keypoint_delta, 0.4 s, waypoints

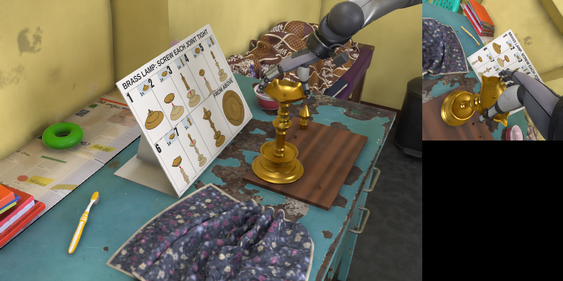R 180 506 940, 2 100 -3, -97 3 22, 81, tips 2 3 105, 18 109 91, -1 103 100, -19 98 96. Base. Camera 734, 0 55 83, 100 -1 0

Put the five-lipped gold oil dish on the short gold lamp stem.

R500502500495501501504501499t499508501i500500499m501498501r500496502 B500500500
